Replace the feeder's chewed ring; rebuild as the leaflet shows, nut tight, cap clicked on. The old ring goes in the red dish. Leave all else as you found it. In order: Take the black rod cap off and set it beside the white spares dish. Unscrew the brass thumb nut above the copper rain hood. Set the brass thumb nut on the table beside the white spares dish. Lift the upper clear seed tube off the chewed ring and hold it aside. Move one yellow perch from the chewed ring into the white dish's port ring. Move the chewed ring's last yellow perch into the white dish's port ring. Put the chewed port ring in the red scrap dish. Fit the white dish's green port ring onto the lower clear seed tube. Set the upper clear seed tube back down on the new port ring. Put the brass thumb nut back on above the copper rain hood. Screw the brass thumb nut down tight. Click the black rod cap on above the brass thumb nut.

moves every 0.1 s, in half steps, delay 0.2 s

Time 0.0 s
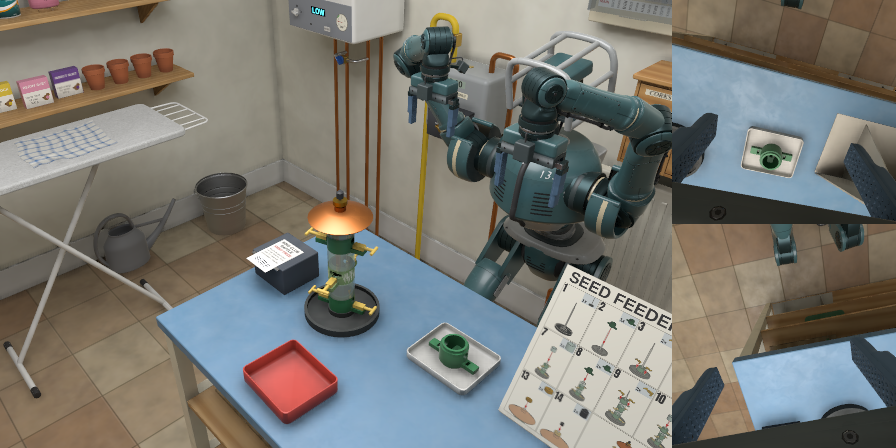C532 R556651597500600500569500427110e550628666 L592647510500600500570500428110e657624530

hold
R500498500 L500498500
R500490500e500490500 L500490500e500490500
R500480500e500478500 L500480500e500478500
R500470500e500468500 L500470500e500468500
R500462500e500462500 L500462500e500462500
R500454500e501458498 L500454500e498458499
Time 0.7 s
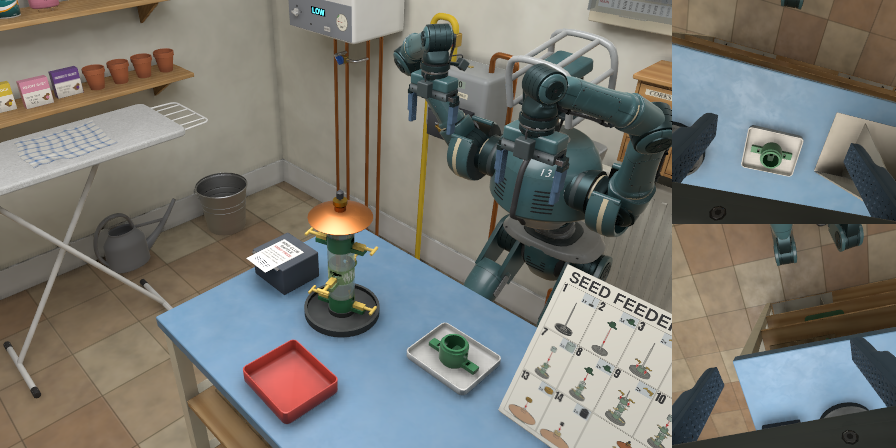C532 R556648597500600500569500427110e550624666 L592644510500600500570500428110e657620530

R500446500e501456496 L500446500e493458502
R500452500e501456498 L500452500e496458501
R500456500e500456500 L500456500e498458499
R500458500e500458500 L500458500e500458500
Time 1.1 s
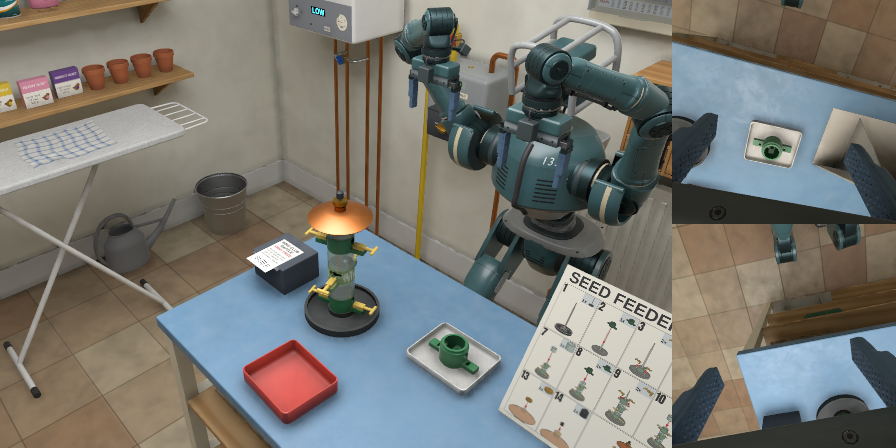C532 R556637597500600500569500427110e551614665 L592632510500600500570500428110e656611530

R500460500e500458500 L500460500e502458501
R500460500e500458500 L500460500e502458501
R500458500e500458500 L500456500e500458500
R500458500e500458500 L500458500e500458500
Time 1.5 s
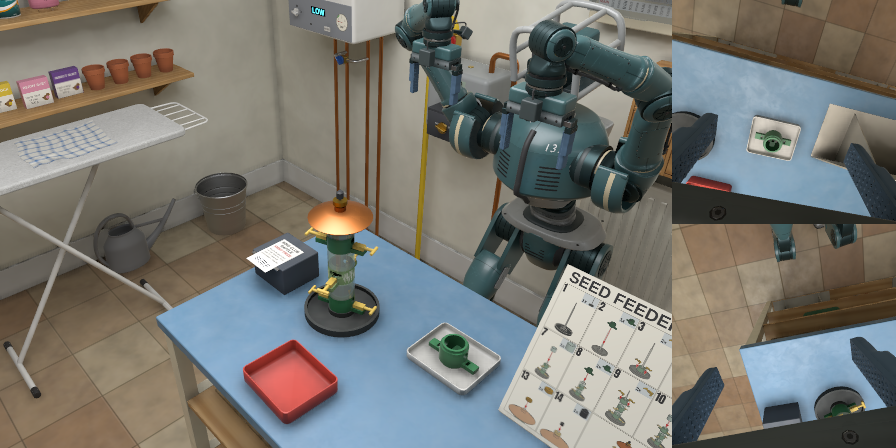C532 R556629597500600500569500427110e551605665 L592625510500600500570500428110e656602530

R500458500e500458500 L500460500e500458500
R500460500e500458500 L500460500e502458501
R500460500e500458500 L500458500e500458500
R500458500e500458500 L500458500e500458500
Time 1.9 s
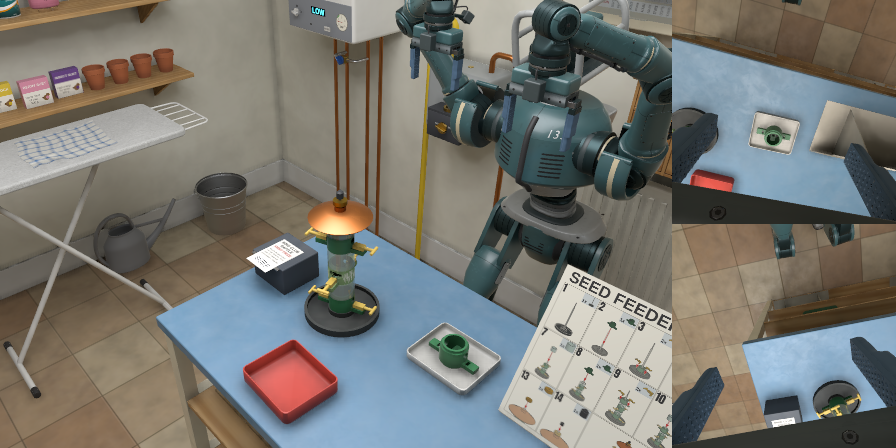C532 R556619597500600500569500427110e551596665 L592615510500600500570500428110e656593531

R500456500e500458500 L500456500e498458499
R500458500e500458500 L500458500e500458500
R500460500e500458500 L500460500e500458500
R500462500e499460502 L500462500e502458499
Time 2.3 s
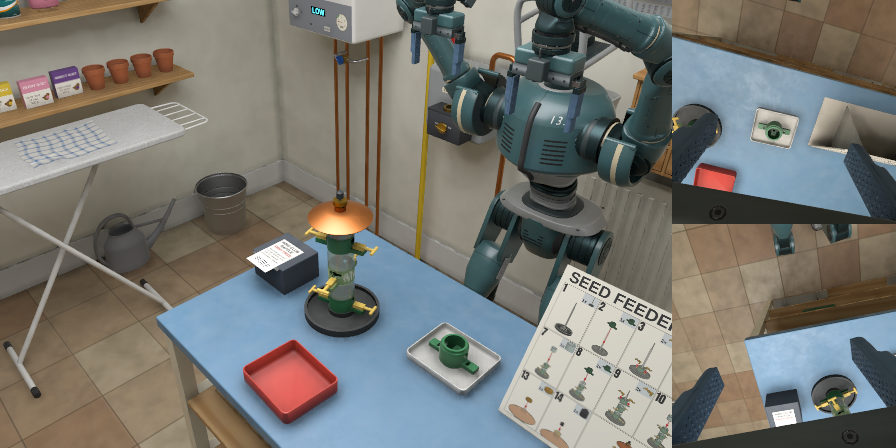C532 R556610597500600500569500427110e551587665 L592606510500600500570500428110e656584531

R500462500e498460501 L500460500e502458499
R500456500e500458500 L500456500e500458500
R500458500e500458500 L500458500e500458500
R500460500e500458500 L500462500e500458500
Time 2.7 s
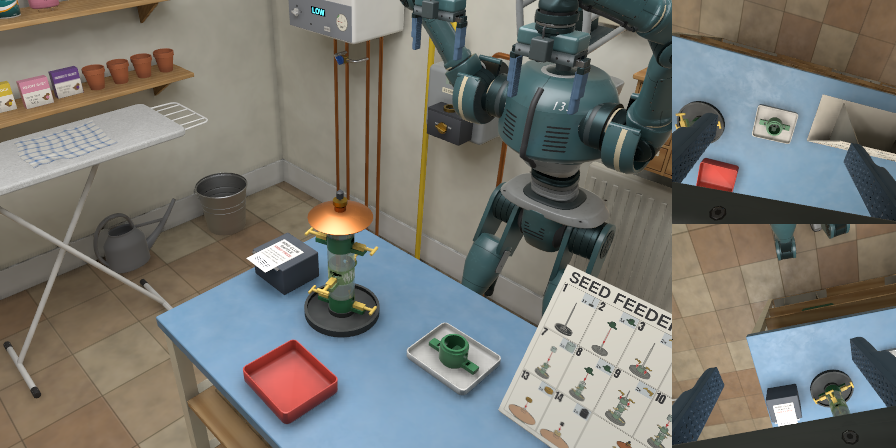C532 R556602597500600500569500427110e551578665 L592597510500600500570500428110e656574530

R500466500e498460501 L500466500e504458499
R500474500e497464503 L500472500e507462498
R500484500e499478504 L500484500e505476497
hold
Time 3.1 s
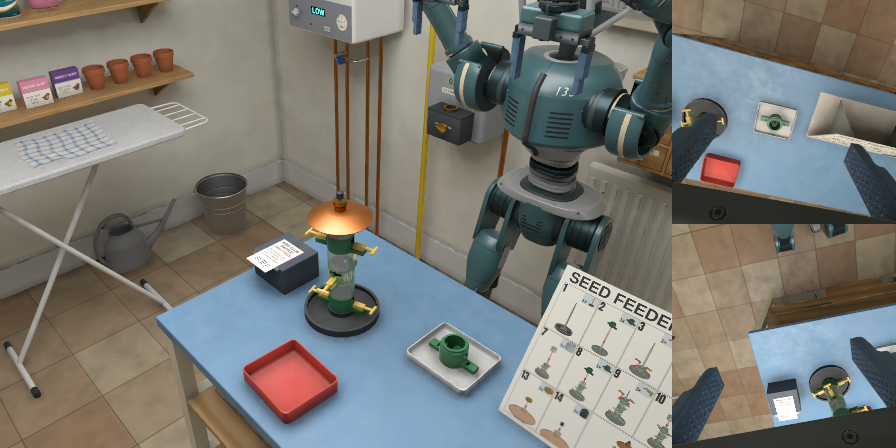C532 R556594597500600500569500428110e550570666 L592589510500600500570500428110e657566530

hold
hold
L500498500
hold
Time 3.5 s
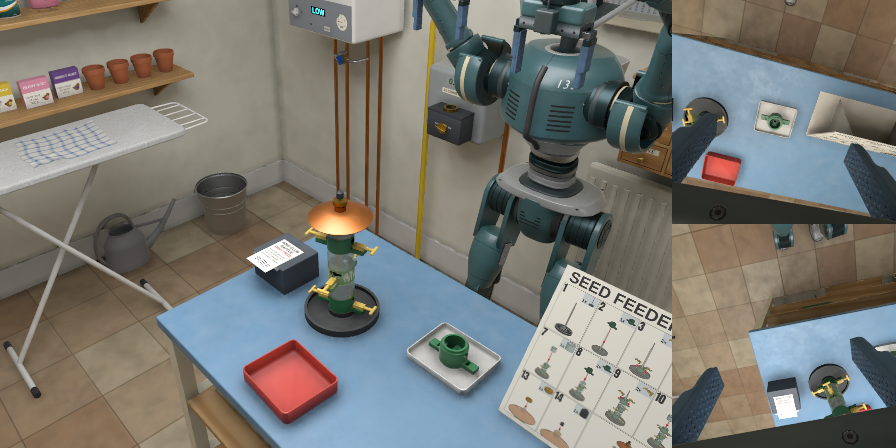C532 R556593597500600500569500427110e550569666 L592588510500600500570500428110e657565530

B501499499
B506495490
B514488475
B523480458
B531472444
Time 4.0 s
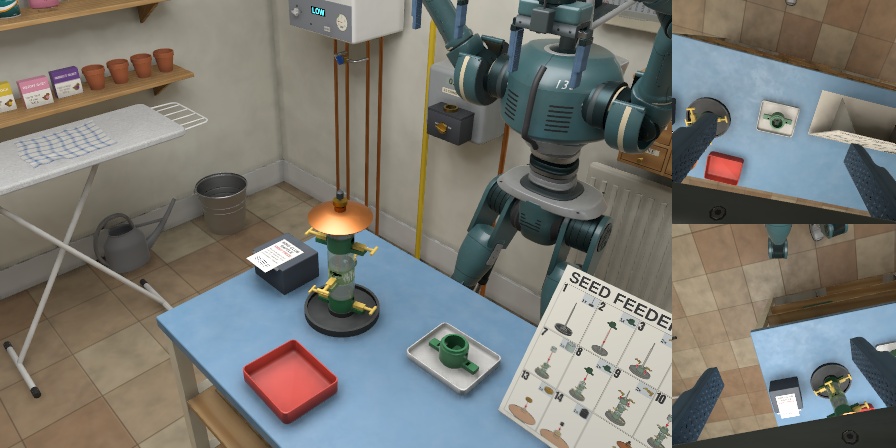C532 R553592600499600500566501425110e549569669 L586588511499600500567501426110e651565529

B536467435
B537465431
B536466432
B533469438
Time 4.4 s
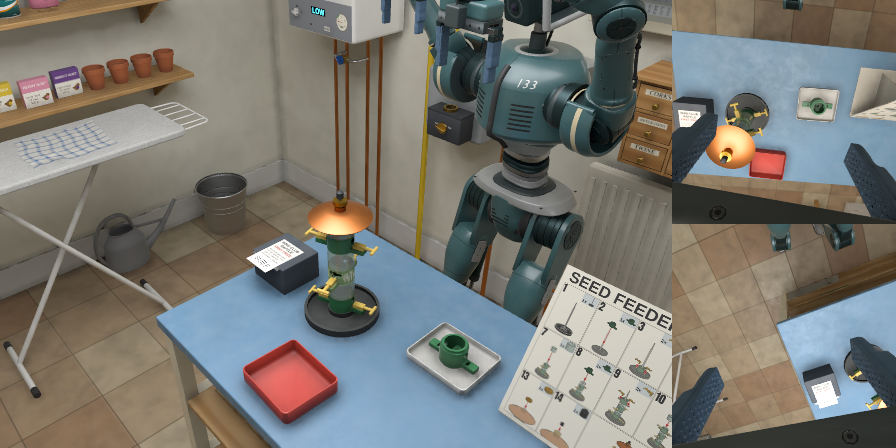C532 R530593617500600500552500414110e540569685 L547588523500600500553500415110e615565530

B528475448
B521482462
B512490478
hold
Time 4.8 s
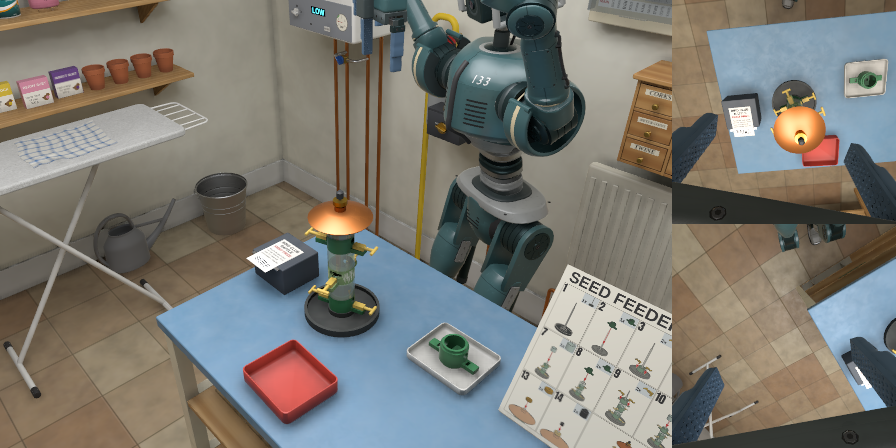C532 R515593635500600500537500407110e535569701 L516588540500600500538500408110e585565535

hold
hold
hold
hold
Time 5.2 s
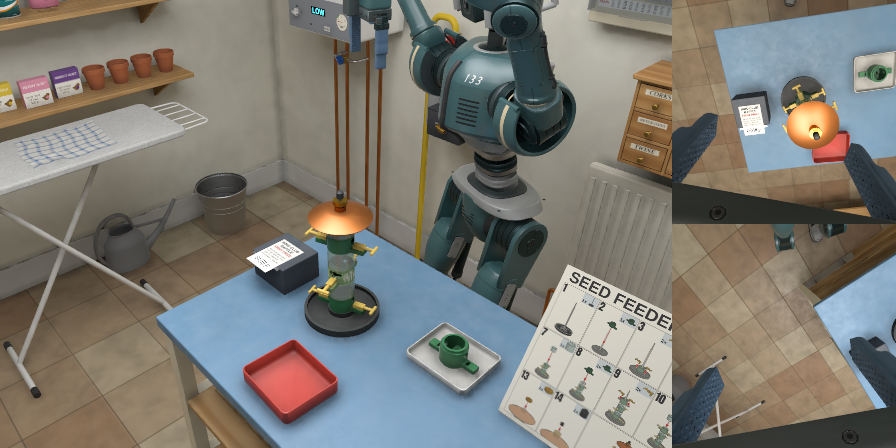C532 R515592636500600500536500407110e535569702 L515588541500600500537500407110e583565536

hold
hold
hold
hold
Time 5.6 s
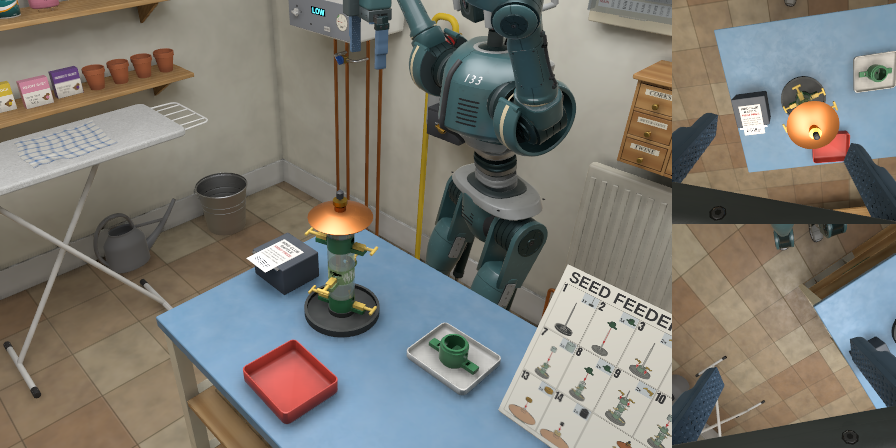C532 R515592636500600500536500407110e535569702 L515588541500600500537500407110e583565536

hold
L497520495500500500460
L497542489500498500460e504516464
L493568481500496500460e500530438
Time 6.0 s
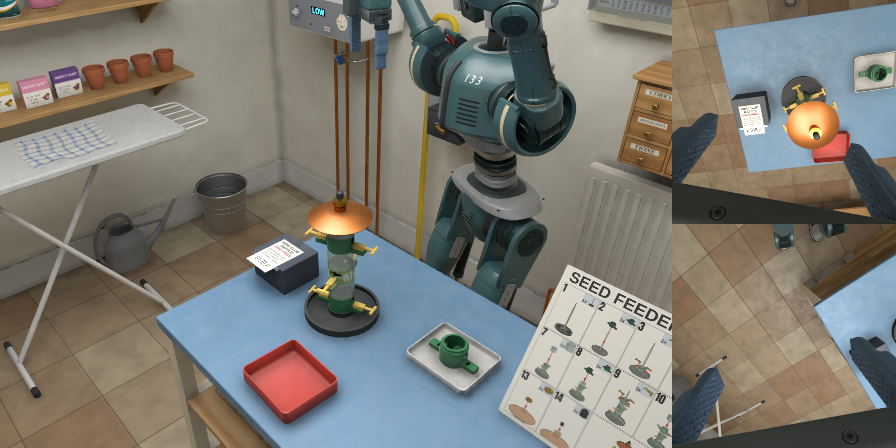C532 R515592636500600500536500407110e535569702 L515589541500600500537500407110e583565535

L488588476500496500460e499542429
L488602474500496500460
L489606472500496500460
L488604470500494500460
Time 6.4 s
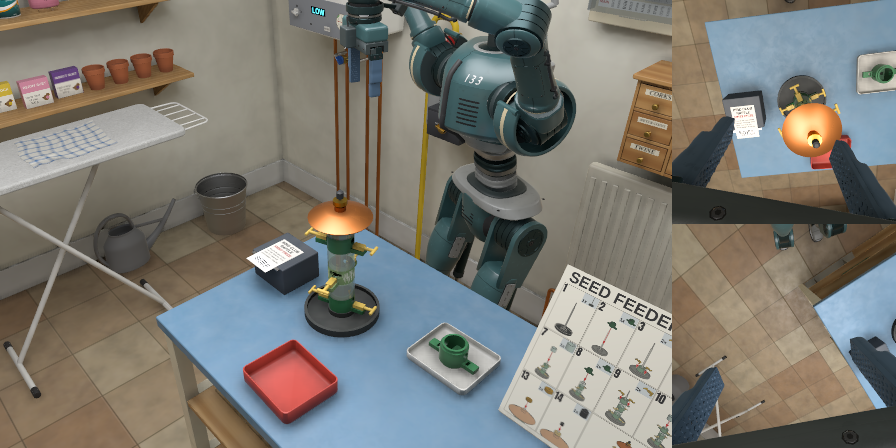C532 R514592636500600500536500407110e535569702 L512607536500600500540500408074e583572522

L483602464502494501465e490546454
L475592448502494501500
L469578431500494500500e477552463
L465552422e472550472
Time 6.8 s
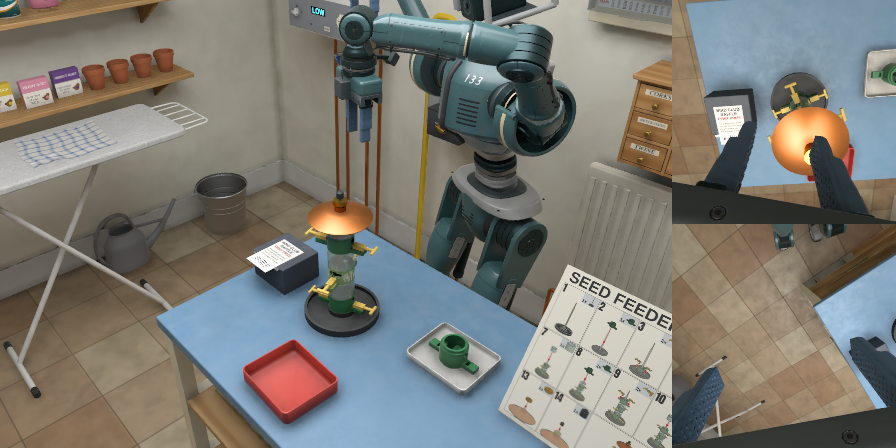C532 R515592636500600500536500407110e535569702 L508629528500600500544501410038e581582512

L465530422500496500500
L471514438500496500500
L481504457
L489500478
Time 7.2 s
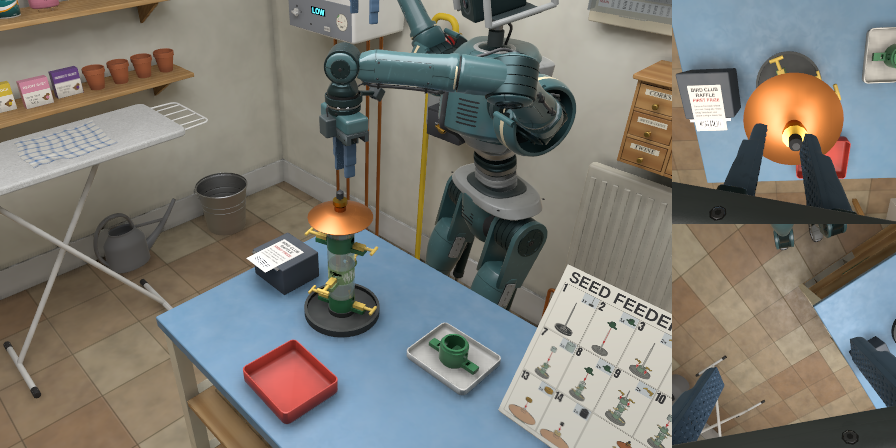C532 R514592636500600500536500407110e535569702 L501637512500600501547501412030e576590508

hold
hold
hold
hold
R498504493498500499500
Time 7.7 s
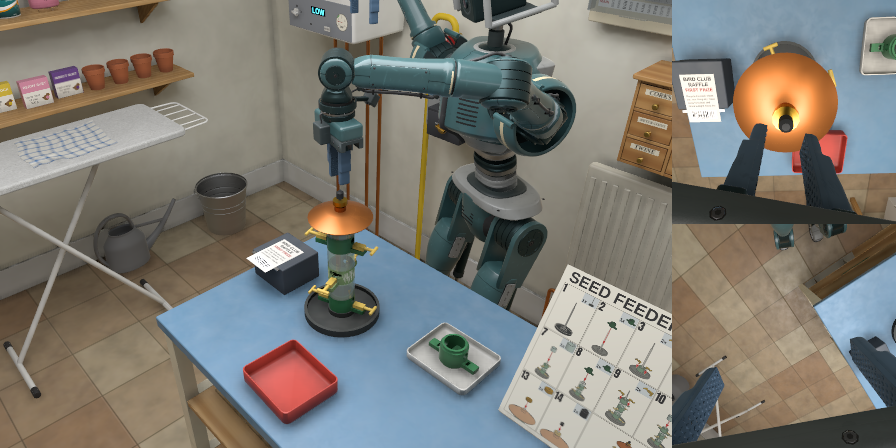C532 R515592636500600500536500407110e535569702 L500637510500600500547500412030e574591509

R492510483496502499500
R487516474495504496500
R480522461493506496500e473508484
R476530450489508495500e466512480
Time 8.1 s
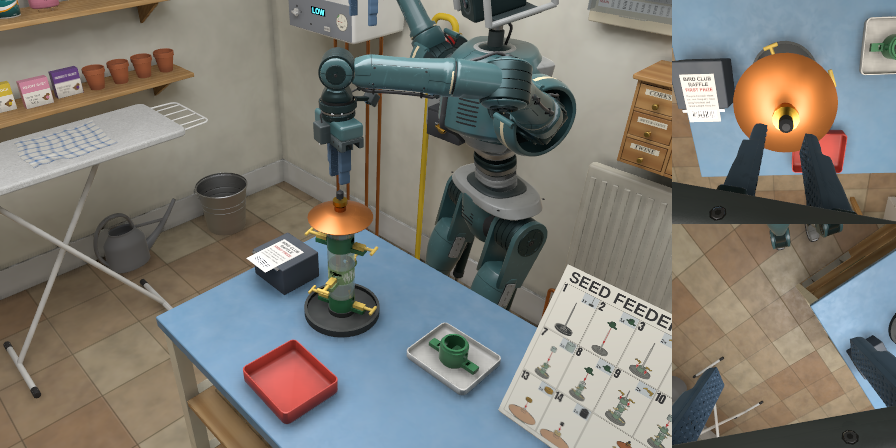C532 R513594633501600498535498406110e534569700 L500637510500600500547500412030e574591509

R473538439486512492500e461516477
R471544432484514489500e455518473
R470550421482514489500e452524470
R470556413479516486500e449530467
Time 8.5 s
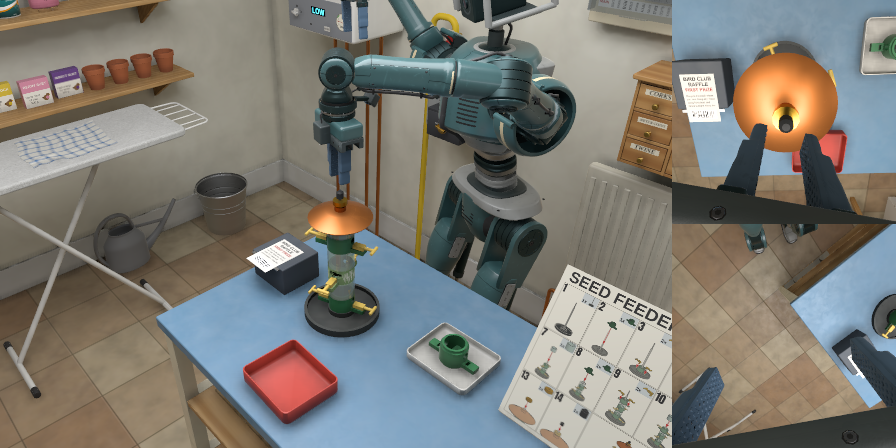C532 R507603619507599487525485404110e525572695 L500637510500600500547500412030e575591509

R471564407478518482500e444538464
R475568402477522479500e442546463
R478574399475524477500e442554461
R481576395474526474500e442562461
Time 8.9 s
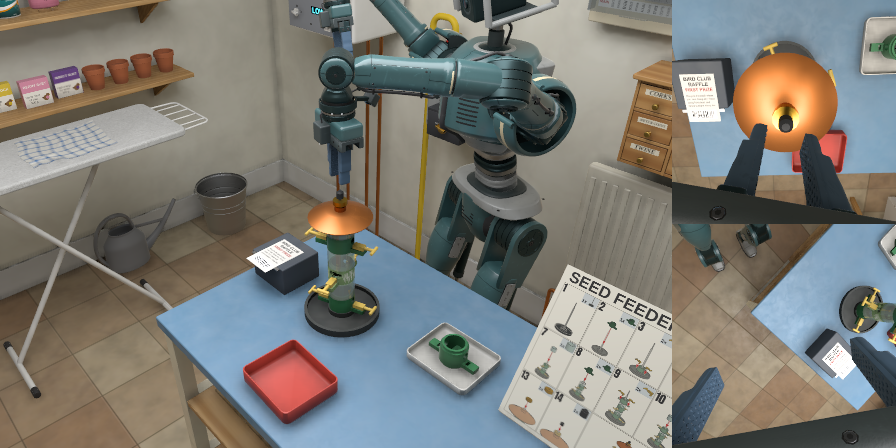C532 R501616601515595472511470405110e513580687 L500637510500600500547500412030e575591509

R485576394473528470500e442570461
R491578396474530466500e446576462
R494578399475532464500e452584464
R498576402475534462500e458590466
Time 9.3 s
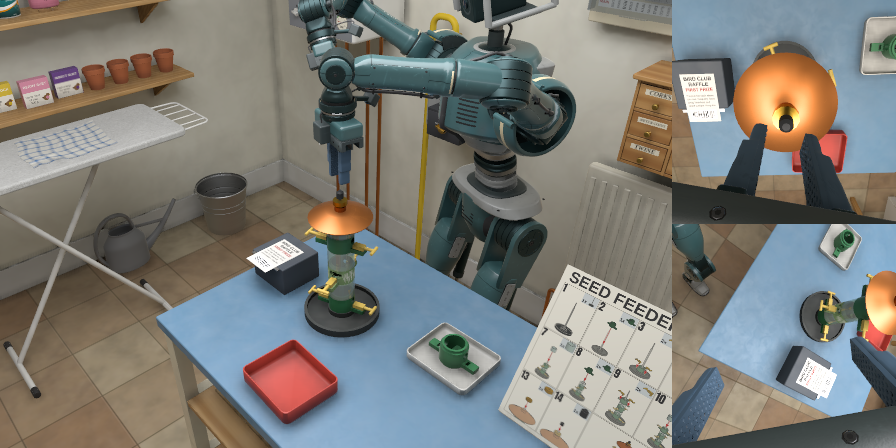C532 R498632579527583451484454413110e501594678 L500637510500600500547500412030e575591509

R499572406474534460500e463596467
R501568413476534458500e471596469
R501566421477536454500e478598473
R501564430479536455500e486598475
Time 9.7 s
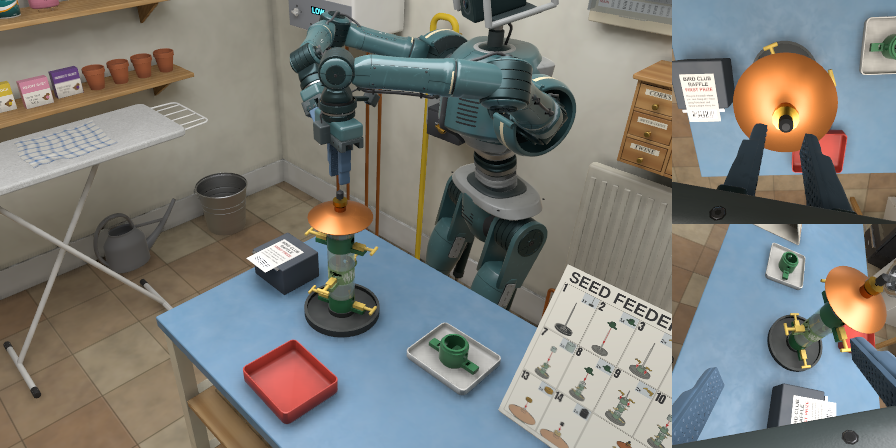C532 R498648559534563431450450430110e494614671 L500637510500600500547500412030e575591509

R500560438481536455500e493594481
R498556446483534456500e500594485
R496552453484532458500e505586489
R495550464486530461500e509580490
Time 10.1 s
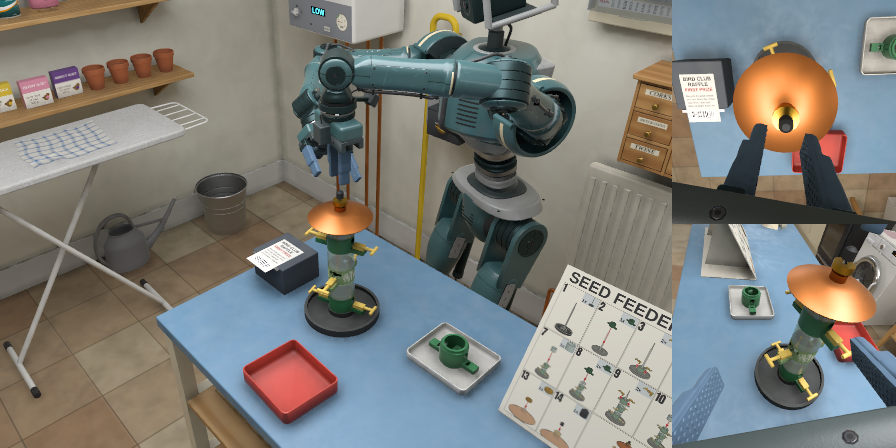C532 R498661545531541414420463453110e492634666 L500637510500600500547500412030e574591509

R495544472487528465500e512572495
R496540476488526468500e514564495
R497536482491522471500e515556498
R495532488494520476500e515548500
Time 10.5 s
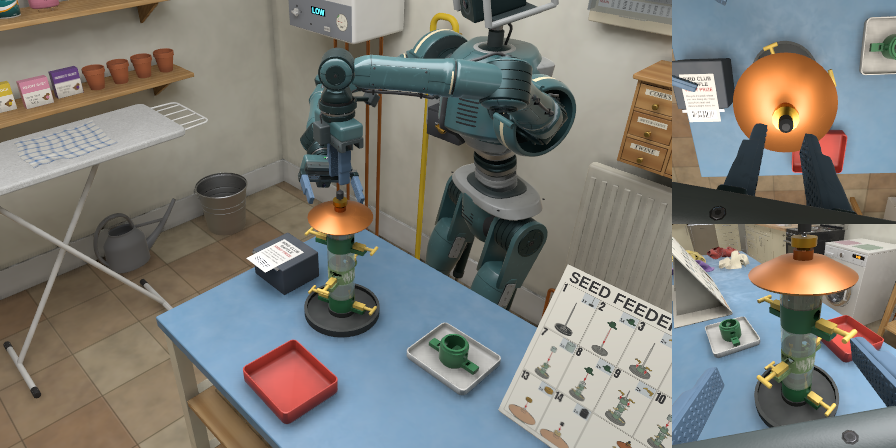C532 R498671538521525406405484474110e494650665 L500637510500600500547500412030e574591509

R494526490495516480500e513536499
R498520493495512486500
R497512495496508491500
R501506498
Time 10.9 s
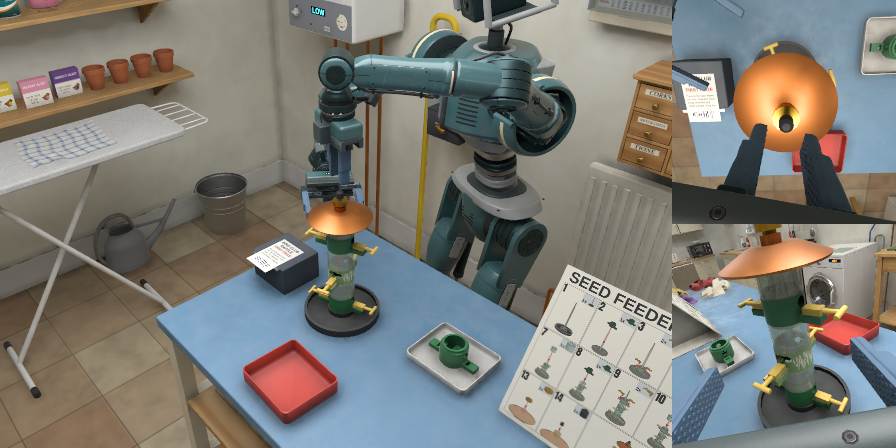C532 R497677536513518403401498486110e497658664 L500637510500600500547500412030e574591509

R500502500
hold
hold
R501508480500500500475 L501514498
R504518454500500500464 L501528498
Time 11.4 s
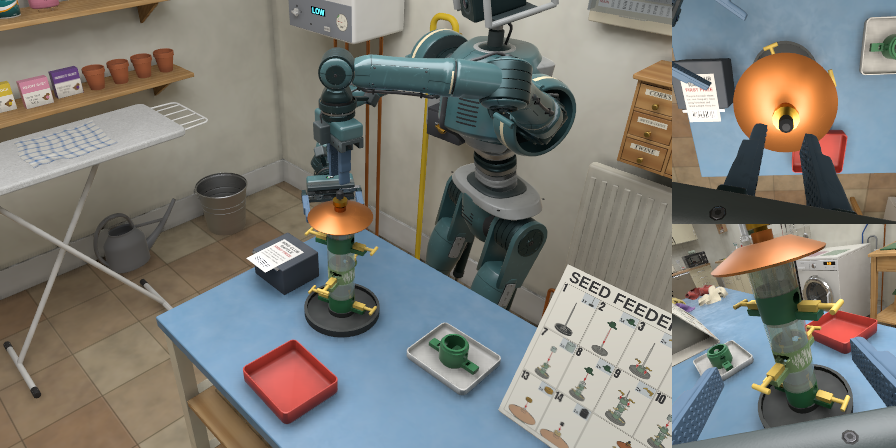C532 R497678536512517402401500488110e497659664 L500637510500600500547500412030e574591509

R510526420 L501536496
R510528401502500501500 L501532498e500522485
R510522401 L501526498e500522485
R509516415 L500522500500500500470
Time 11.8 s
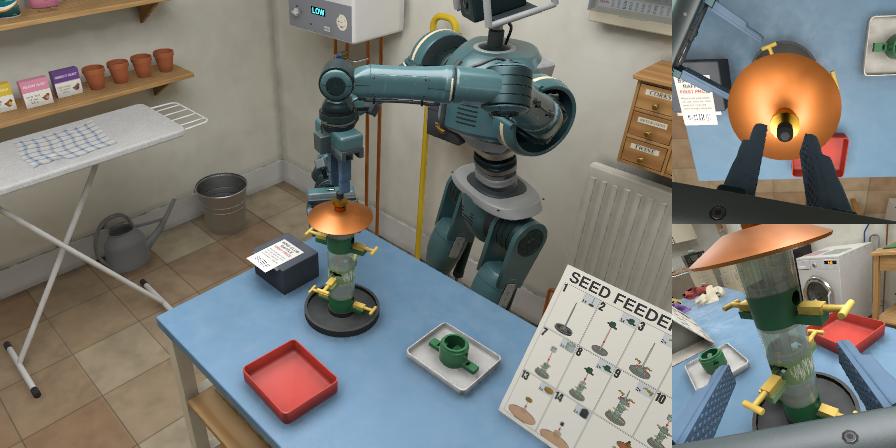C532 R499683518512518402401500487075e503664648 L500644509500600500547500412030e575594506

R507512436 L499514502
R506508456
R502504476
hold
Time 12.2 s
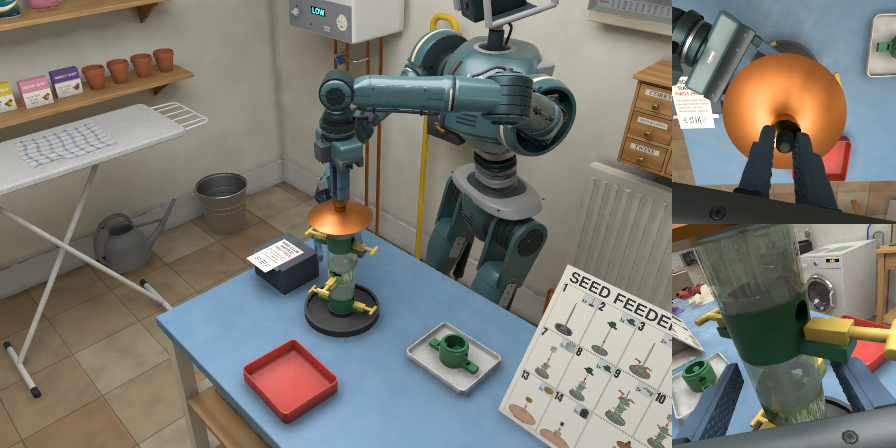C532 R500686506512518402401500487074e511666632 L500646509500600500547500412014e575596505

hold
hold
hold
R501500502500502500477
hold
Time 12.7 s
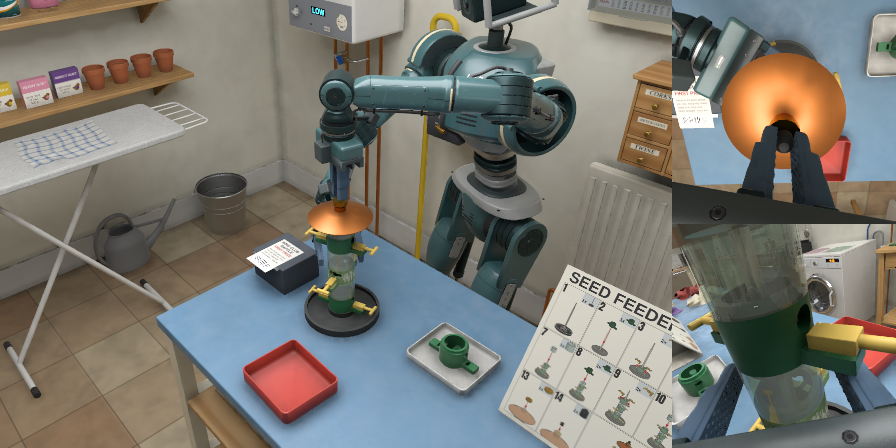C532 R500686505512518402401500488074e512666631 L500646509500600500547500412014e575596505

R500498500
hold
hold
L499500502500500500500
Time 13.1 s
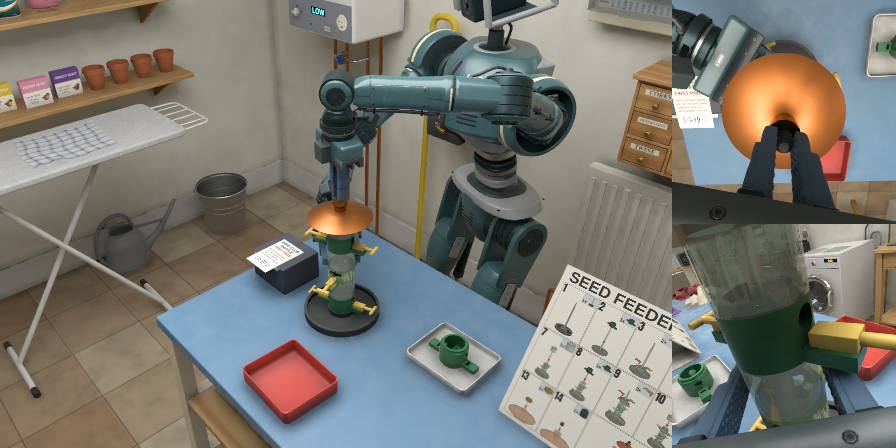C532 R501686505511518402401500489057e512666632 L500646509500600500547500412014e575596505

R500498500500500500492 L499498502
L499492502
L499482502
L499472502
L499464502
L500472500
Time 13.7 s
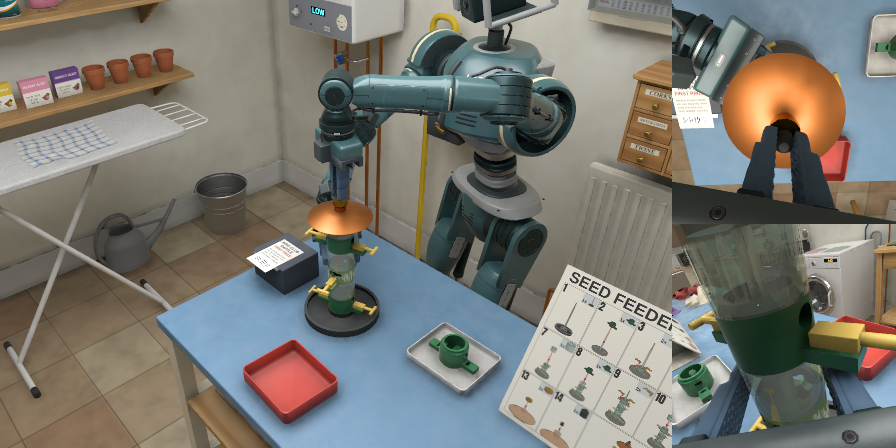C532 R501686505511518402401500489057e512666632 L500643509500600500547500412014e575595506

L501474498
L501484498
hold
L500500500
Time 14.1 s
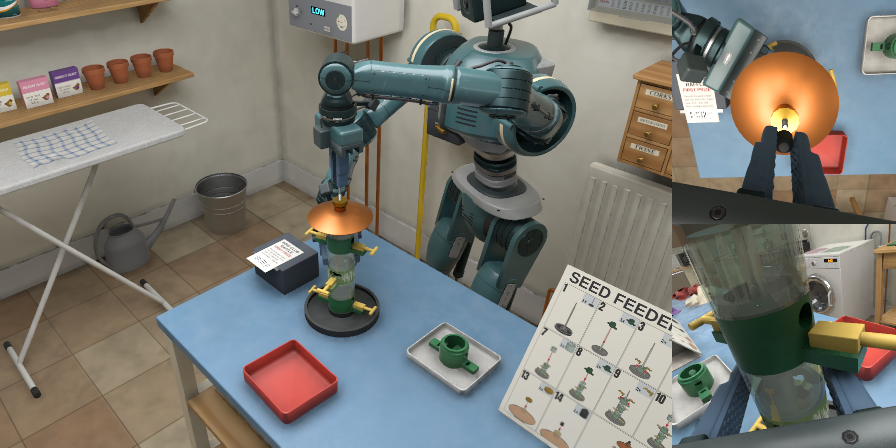C532 R501686505511518402401500489057e512666632 L500638509500600500547500412014e574593507

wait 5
R500496500
hold
hold
L523500498
L549500495
L577502490500502500500
L598506490e592504459
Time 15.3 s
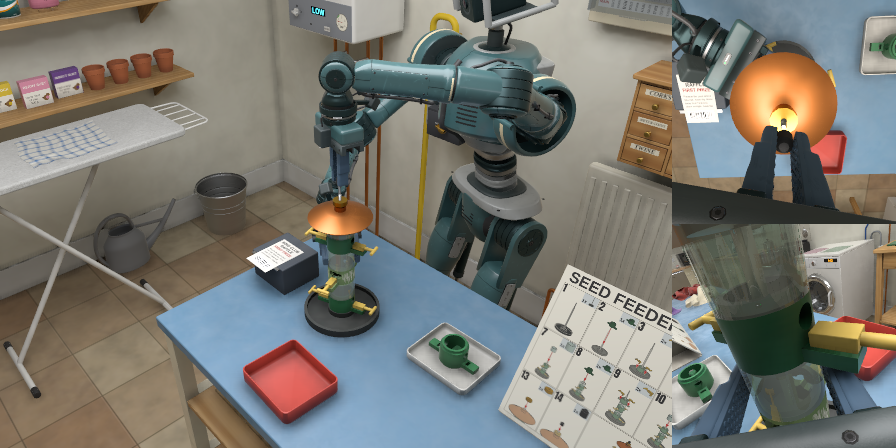C532 R501686505511518402401500489057e512666632 L505638508500600500547500412014e579593504

L609518488501504498500e605514458
L611532489e605532458
L601556488502504499500e595548462
L588578491501504498500e584562467
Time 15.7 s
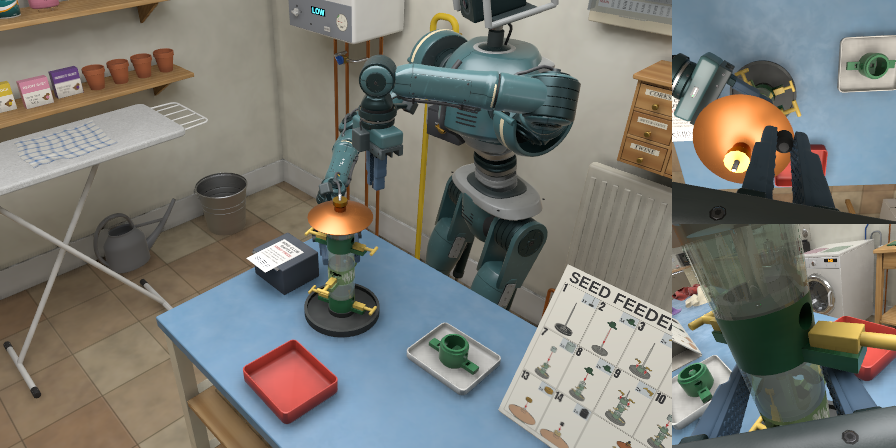C532 R501686505511518402401500489057e512666632 L524641506500600500545500411014e600597495

L568596494501504498500e562574471
L549606497500504500500e546574477
L530614498500504500500e527564485
L516616500500504500500
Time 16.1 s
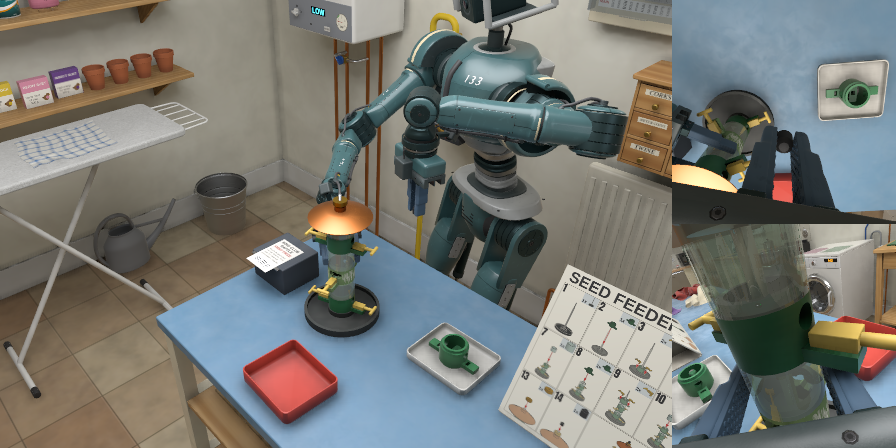C532 R501686505511518402401500489057e512666632 L540659504500600500543500410014e615612489

L510616501
L508616500500502500500e500538494
L509618498500504500500e493542494
L508618500e489542495
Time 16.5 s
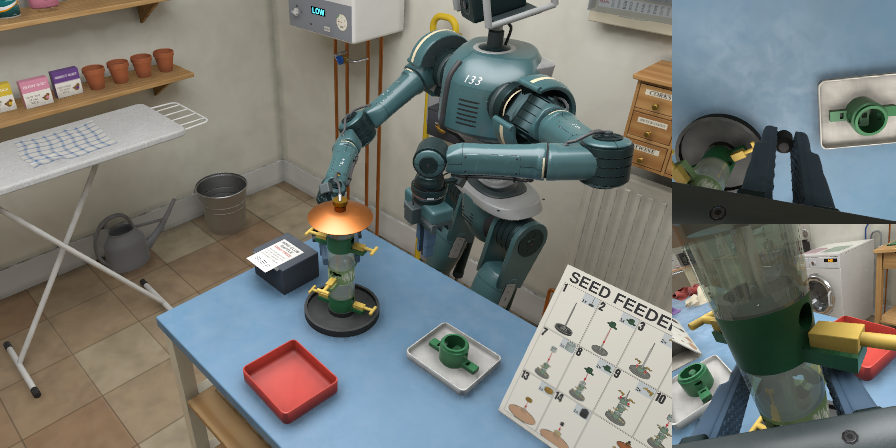C532 R501686505511518402401500489057e511666632 L544684503500600500541500409014e616621487

L508612500499502502500e488530497
L508602500499502502500
L506580500
L504558501500502500500e486522498
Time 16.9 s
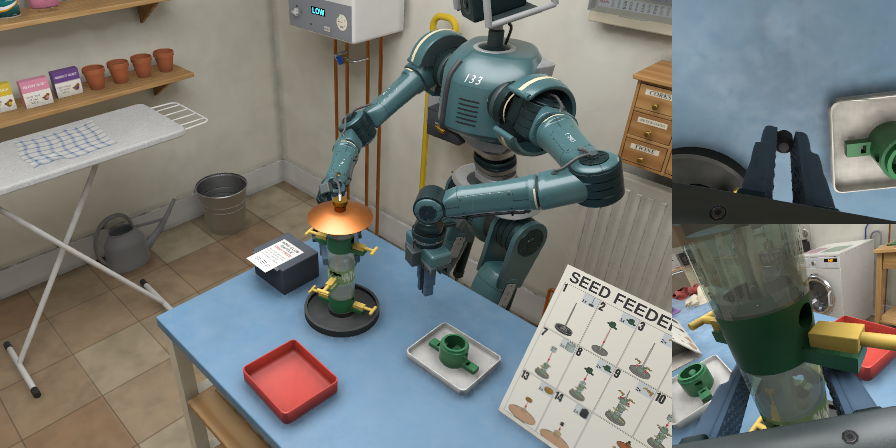C532 R501686505511518402401500489057e511666632 L545709503500600500539500408014e613628486

L502538501e492518498
L502524501500500500516
L500512500
hold
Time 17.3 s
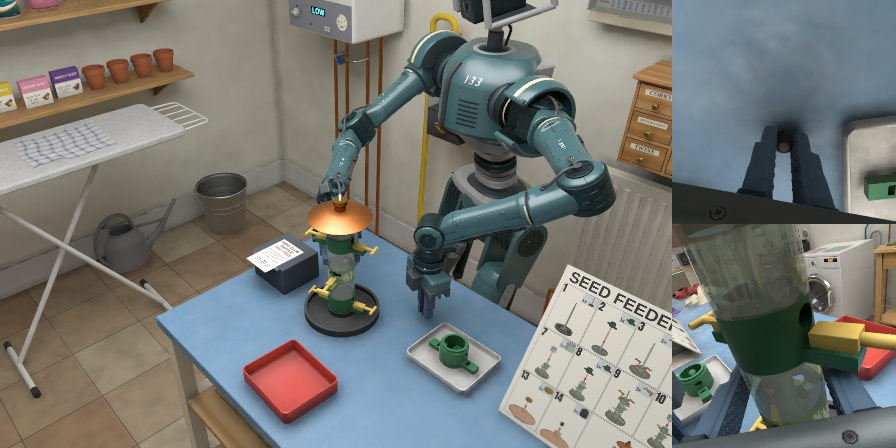C532 R501686505511518402401500489057e511666632 L546721503500600500538500408014e610632486

hold
hold
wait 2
L500476500
L499450502
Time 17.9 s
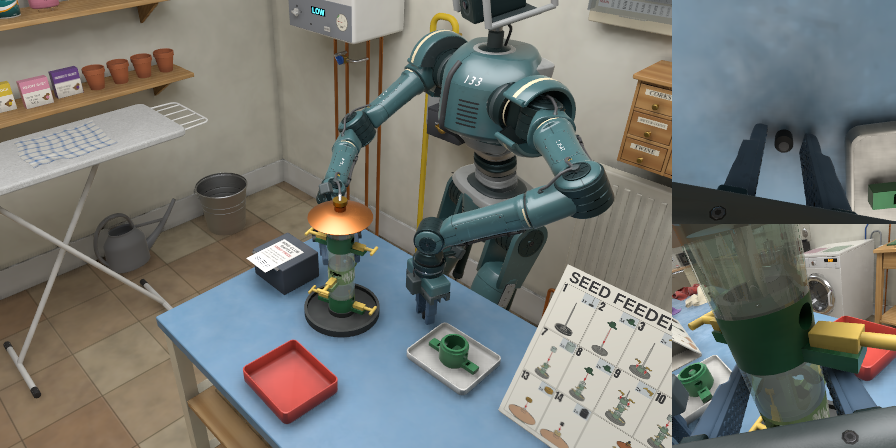C532 R501686505511518402401500489057e511666632 L546722503500600500538500408030e610632486

L498420501500502500500
L496398501
L491384502500504500500
L491380502
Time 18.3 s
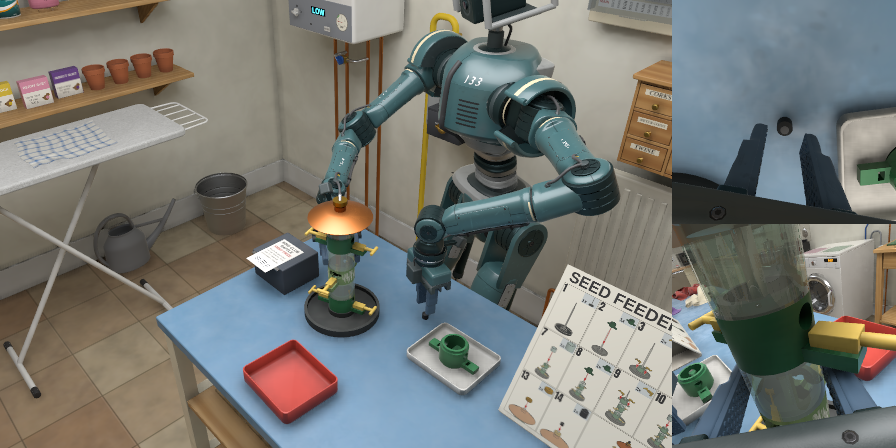C532 R501686505511518402401500489057e511666632 L545709503500600500538500407030e615629486

L493378502500504500500
L492378500e501466502
L489378501500502500500
L487378503501502498500
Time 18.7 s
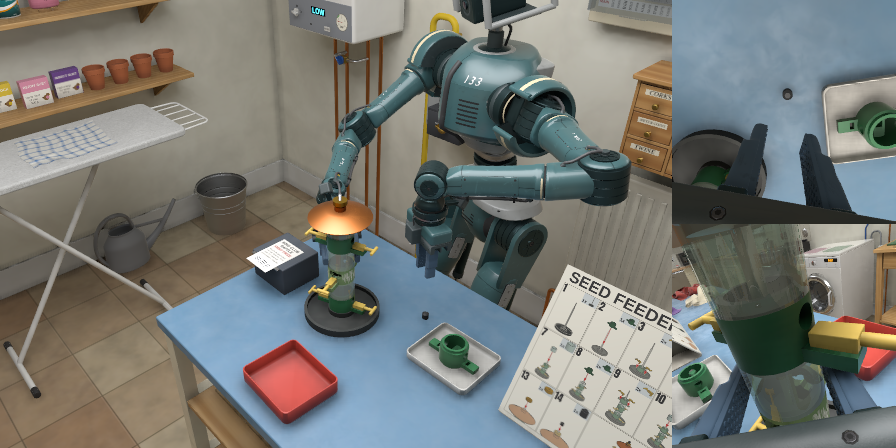C532 R501686505511518402401500489057e511666632 L544683503499600500535500406030e617624487

L476382504501504498500
L462386504500504500514
L440398506500504500500
L421412509498504499500e415440522
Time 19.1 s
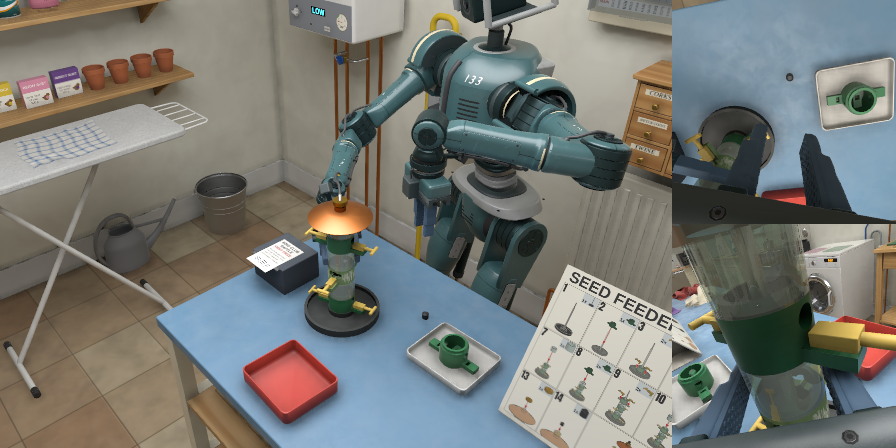C532 R501686505511518402401500489057e512666632 L540657504500600500533500406030e611615488

L403436515498504499500
L390456516
L389478513500504500500
L395490513
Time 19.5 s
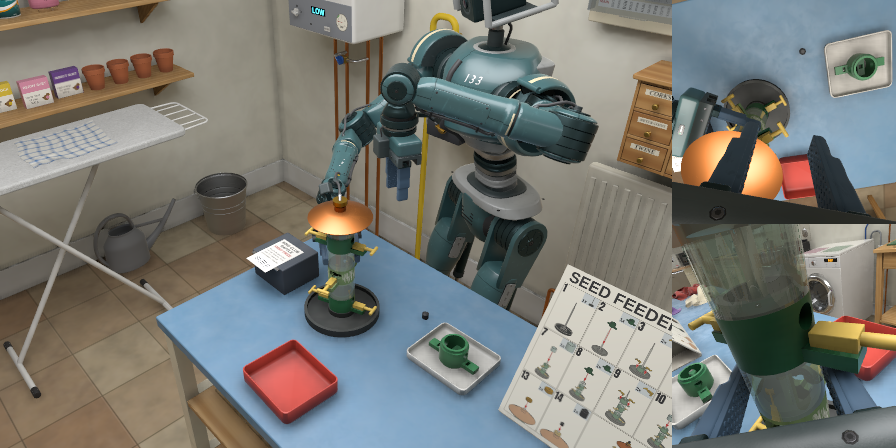C532 R501686505511518402401500489057e512666632 L519639507500600500530500405044e590604494

L418498511
L445502506
L473504501
L492502500499502502500
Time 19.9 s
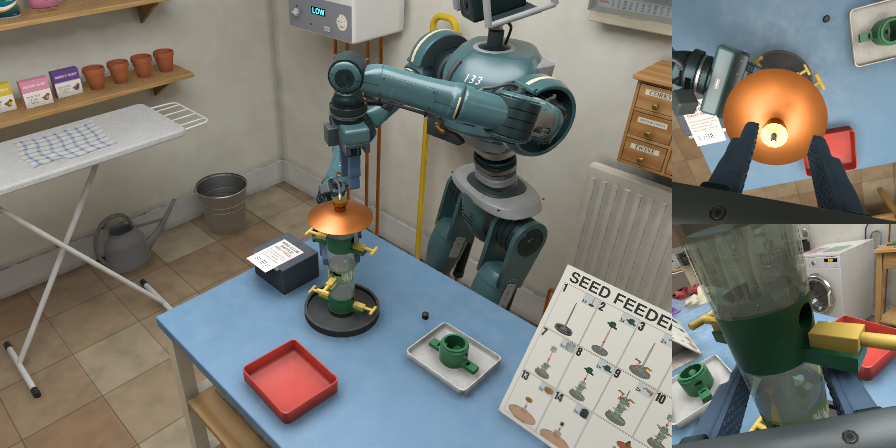C532 R501686505511518402401500489057e512666632 L501638509501600501529500404044e573602503

hold
hold
hold
hold
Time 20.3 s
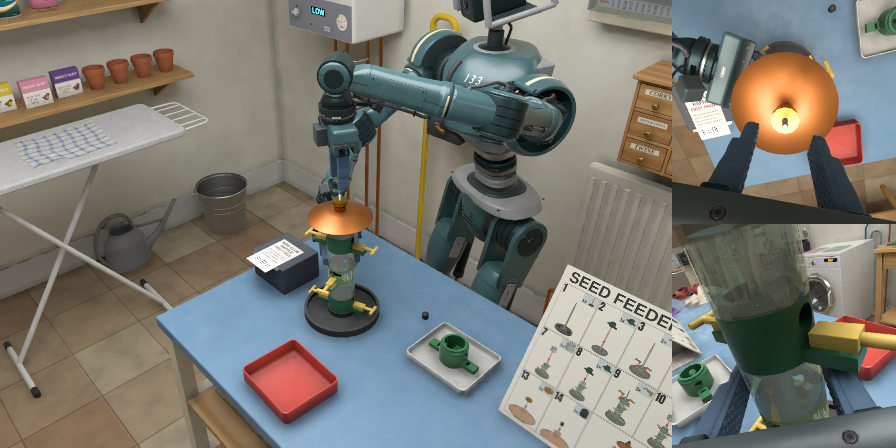C532 R501686505511519402401500489057e512666632 L500638509500600500528500404044e572603503

L502518501500504500500
L502536501500508500500e506506493
L502544499498510499500e509514490
L500542500499510502500e507516489
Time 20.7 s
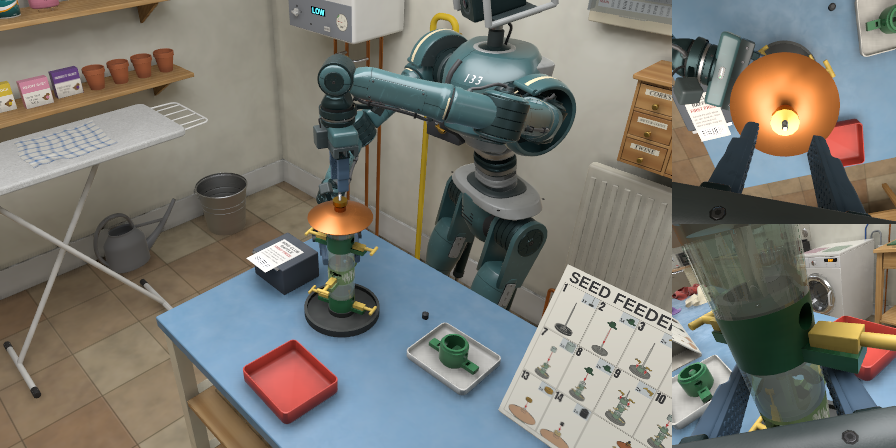C532 R501686505511519402401500489057e512666632 L500642509500600500525500403044e573604502

L500538500
L502528501500502500500
L502514501
hold
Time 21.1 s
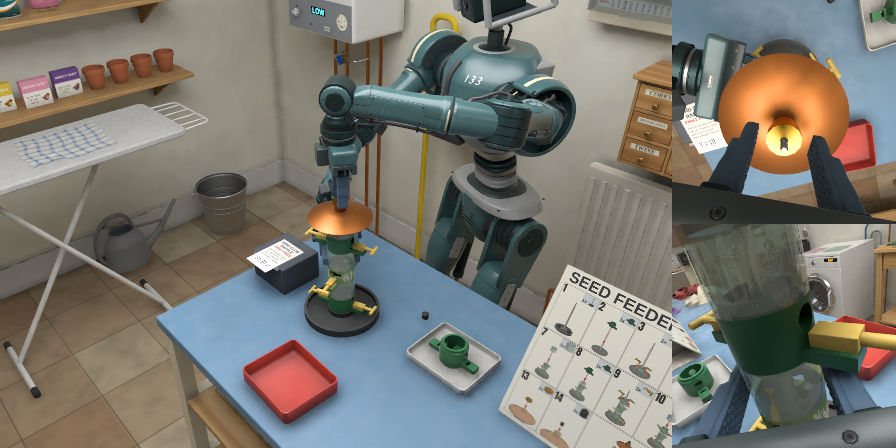C532 R501686505511519402401500489057e511666632 L500650509500600500521500402044e574607500

hold
L501500502500500500473
hold
L500500500
L500498500
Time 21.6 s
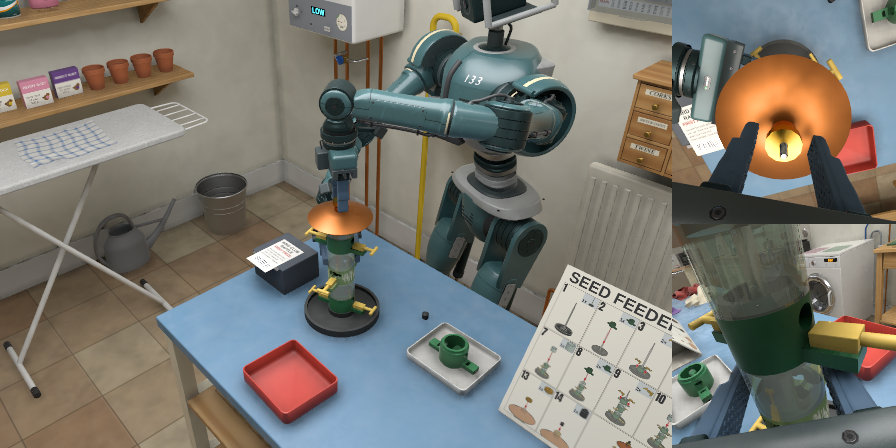C532 R501686505511519402401500489057e512666632 L500651509500600500521500402037e574607500

hold
hold
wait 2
L500498500500476500500
L500498500500448500500
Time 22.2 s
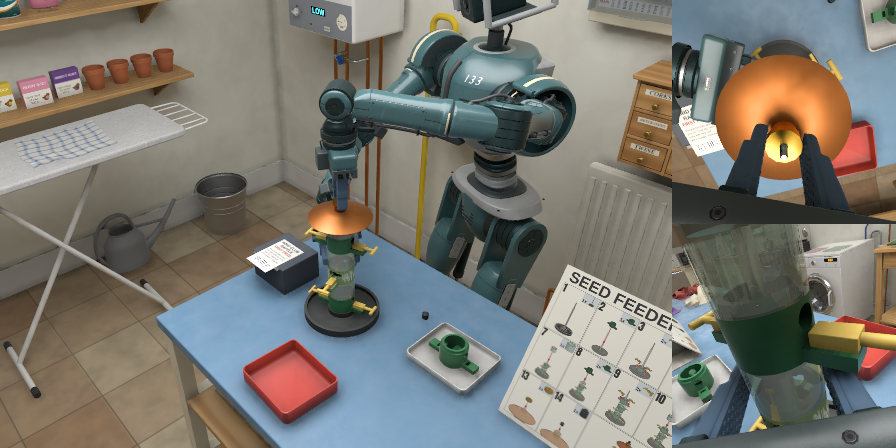C532 R501686505511519402401500489057e512666632 L500651509500600500522500403029e574607500

L500498500500418500500
L500498500500396500500
L500498500498384501500
L500498500498382501500e503484505
